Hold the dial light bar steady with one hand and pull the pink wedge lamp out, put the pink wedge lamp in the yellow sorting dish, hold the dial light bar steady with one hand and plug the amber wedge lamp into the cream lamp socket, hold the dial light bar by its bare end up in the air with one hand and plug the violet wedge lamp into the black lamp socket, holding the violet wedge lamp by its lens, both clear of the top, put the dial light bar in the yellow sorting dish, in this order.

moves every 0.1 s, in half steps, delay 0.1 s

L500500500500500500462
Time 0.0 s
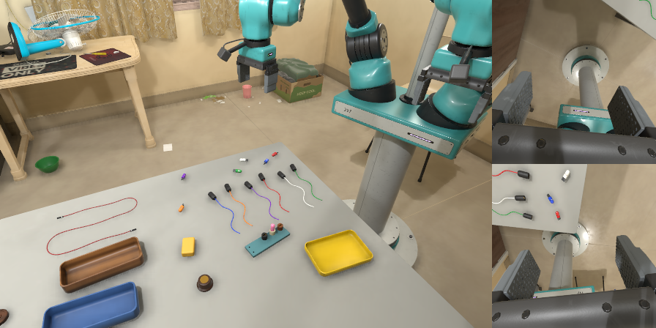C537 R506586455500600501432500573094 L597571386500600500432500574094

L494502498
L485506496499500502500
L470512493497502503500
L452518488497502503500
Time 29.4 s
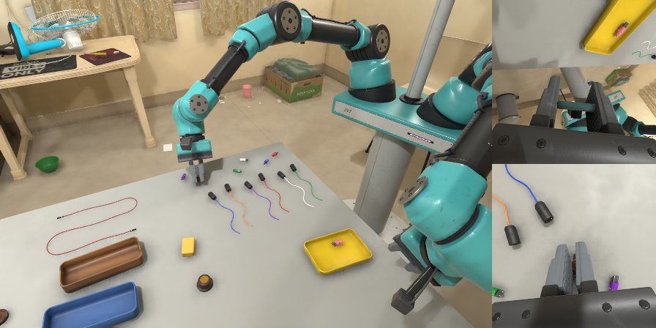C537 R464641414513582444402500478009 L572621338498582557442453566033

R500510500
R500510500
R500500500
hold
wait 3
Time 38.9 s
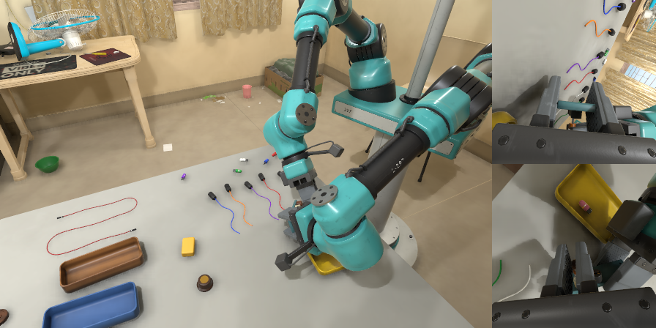C537 R539631380536572440464451420009 L521635372453552571468415541033

R492504504
R490504502
hold
R496502502500500500500
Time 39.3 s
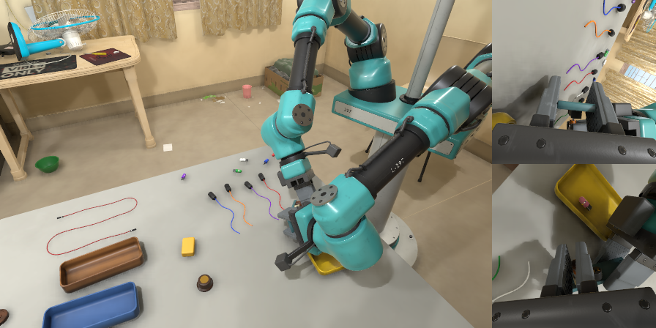C537 R537632381536572440464451420009 L521635372452552571468415541033

R497502500
hold
hold
R493504502
R490506502
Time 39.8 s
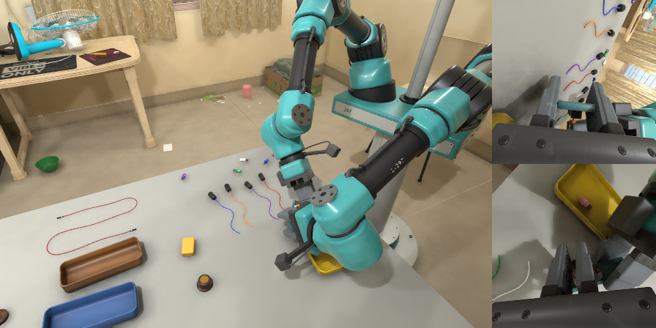C537 R537632381536571440465451420009 L521635372452552571468415541033

R487506502
R487506502
hold
hold
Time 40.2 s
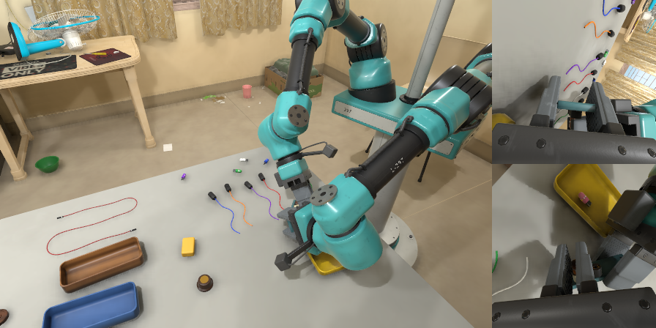C537 R536632381537571440465451420009 L521635372452552571468415541033

R500502500
R504500498
R505500497
hold
hold
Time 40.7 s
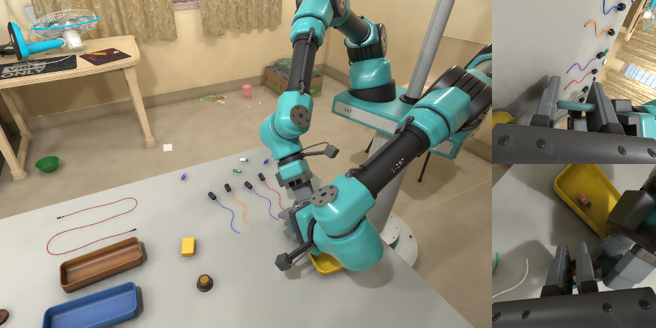C537 R536632381536572440464451420009 L521635372453552571468415541033

R500500500
R500500500500500500510
R500500500500500500506
hold
hold
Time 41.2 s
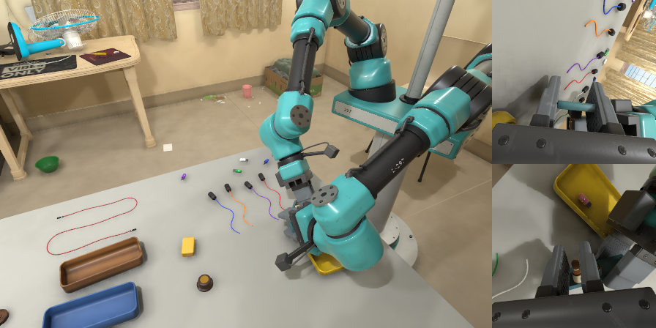C537 R536632381536572440464451420015 L521635372453552571468415541033

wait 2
R500496503
R500490506
R497478513
R492468522501502498500
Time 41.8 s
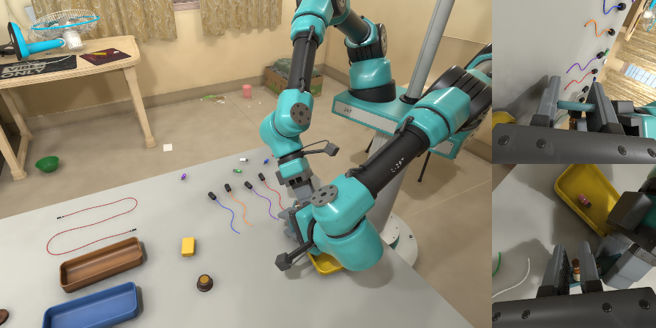C537 R537631381536572440464451420015 L521635372453552571468415541033

R483464530506508492500
R474466533513518485500
R460472535522532474500
R449480535530546465500
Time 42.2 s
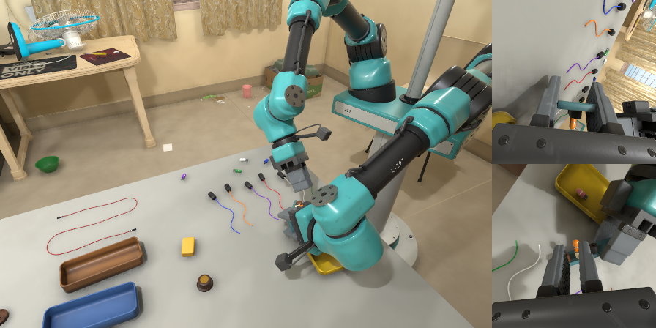C537 R532623388536573441452460422015 L521635372453552571468415541033

R444490532535556459500
R441492529540562455500
R443496530542564457500
R443496530542568460500
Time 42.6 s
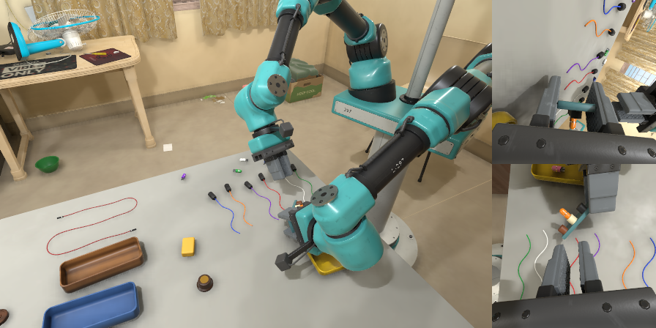C537 R519621395535577447416501445015 L521635372453552571468415541033

R441498529541570461500
R441500529542572462500
R441502529543574465500
R443504527540574468500
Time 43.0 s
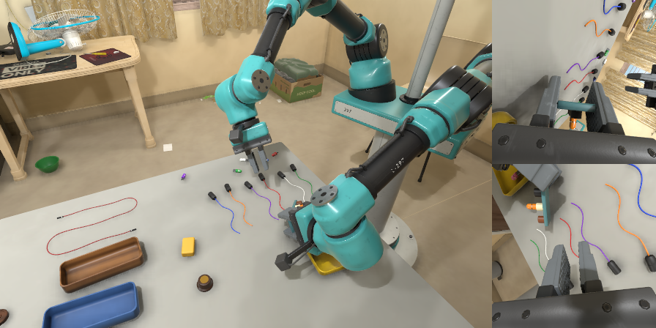C537 R506620402532584455407536502015 L521635372453552571468415541033

R443506527539576470500
R443506527539580473500
R444508529539582475500
R443510530538586477500
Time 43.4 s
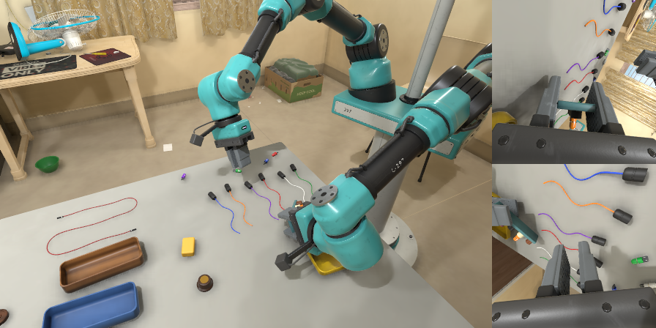C537 R494621408527589464436544563015 L521635372453552571468415541033

R444512529537586479500
R443512527535586483500
R441516529533588486500
R441516529532592487500
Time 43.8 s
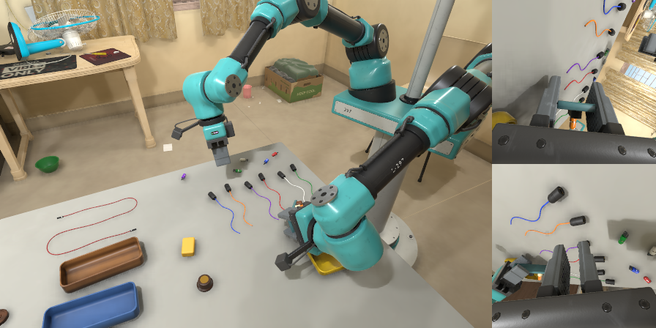C537 R481624414520595474496527596015 L521635372453552571468415541033

R444518529532594490500
R446520527531594495500
R443522527528596498500
R444524529526596501500
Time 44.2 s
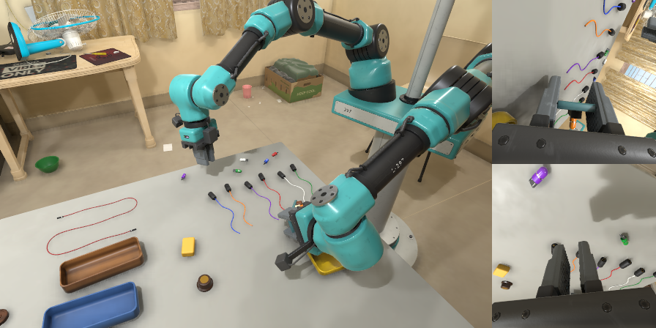C537 R469628421512598486562503578015 L521635372453552571468415541033

R444524529524596502500
R447524526522592505500
R454528524518584507500
R465530517513564506500
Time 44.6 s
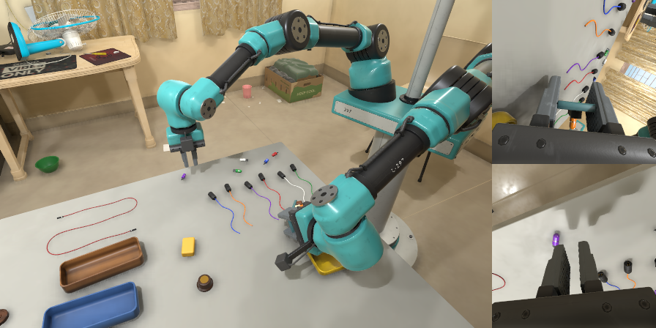C537 R457633427504600499598497519015 L521635372453552571468415541033

R477532512509542505500
R490526505505520504500
R496518502
hold
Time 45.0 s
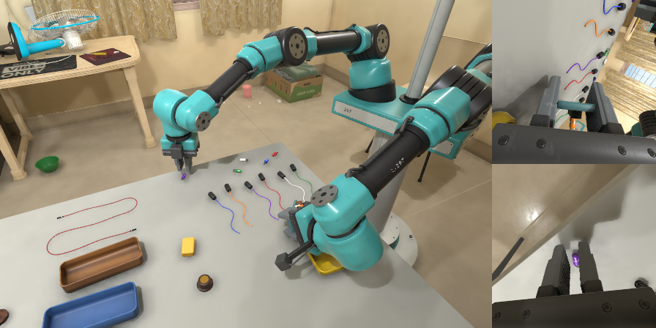C537 R452639429501600504600499491015 L521635372453552571468415541033

R500502500500500500500
hold
hold
R498504496500504500492
R497508495500508500500
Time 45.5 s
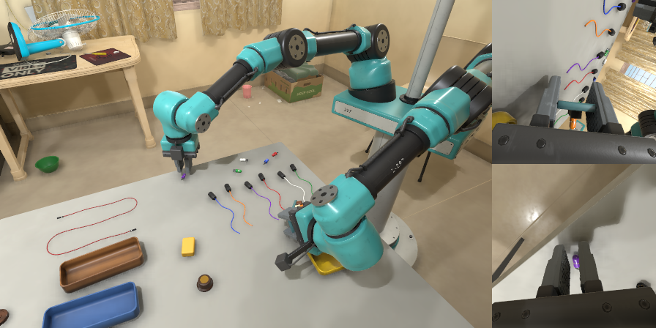C537 R452640429501600504600499490015 L521635372453552571468415541033

R500512497
R500512500
R506508500
R510506498
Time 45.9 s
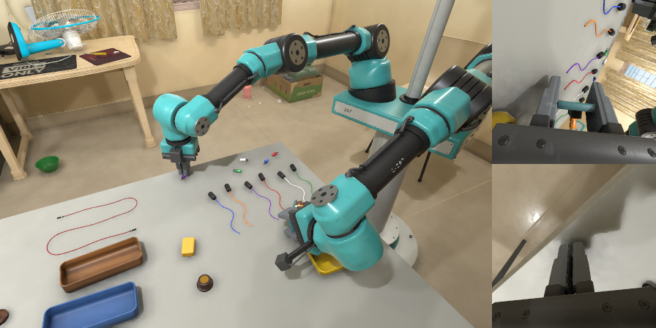C537 R452642428501600504599500487004 L521635372453552571468415541033

R508506499
hold
R503500500
R503494500
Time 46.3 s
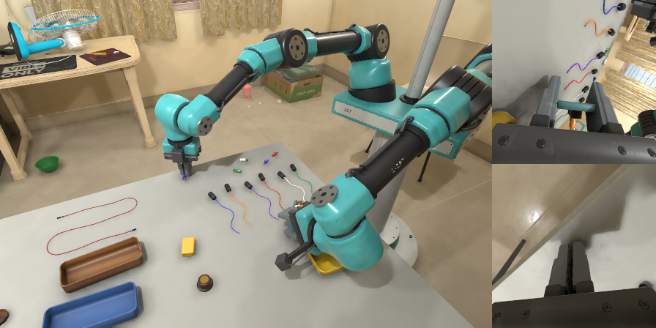C537 R453642428501600504599500487003 L521635372453552571468415541033

R499492502
R496492505
hold
hold
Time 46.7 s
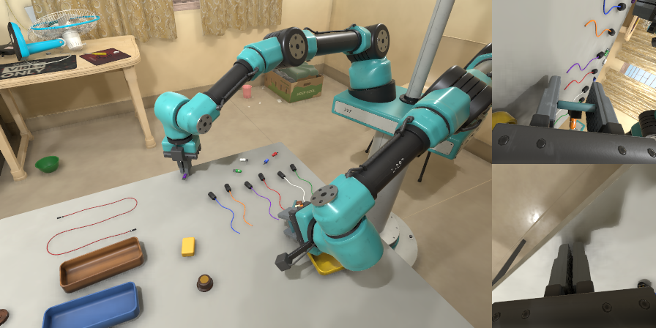C537 R453640429501600504599499487003 L521635372453552571468415541033

hold
R500502500500500500511
R500506503
R500510503
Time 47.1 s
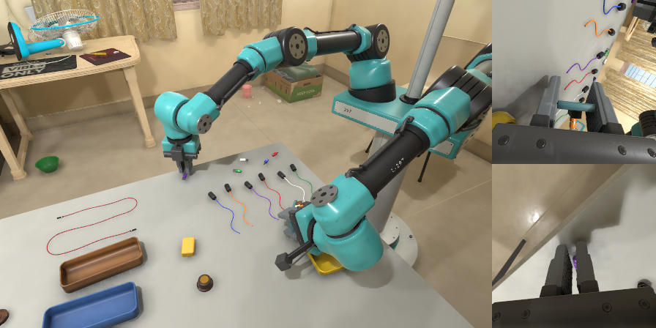C537 R453641429501600504599499487014 L521635372453552571468415541033

R500510500
R500510500
R500510500
R500512500
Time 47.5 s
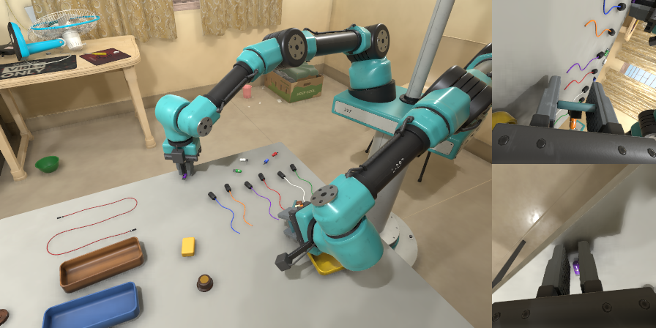C537 R453643429501600504599499487014 L521635372453552571468415541033

R500512500
R500510500
R500500500
hold
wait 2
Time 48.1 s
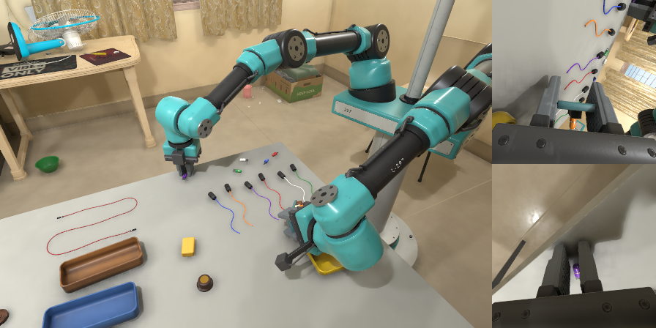C537 R453644429501600504599499487014 L521635372453552571468415541033

hold
hold
R500500500500500500486
hold
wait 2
